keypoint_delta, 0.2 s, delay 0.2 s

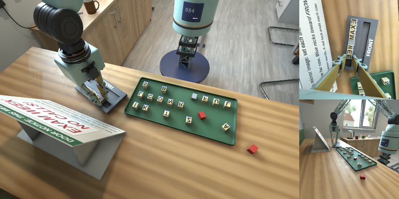R -243 543 382, 0 100 0, 63 0 78, 27. Camera 592, -4 83 56, 100 5 0

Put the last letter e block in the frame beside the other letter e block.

R498501501506500508494500493
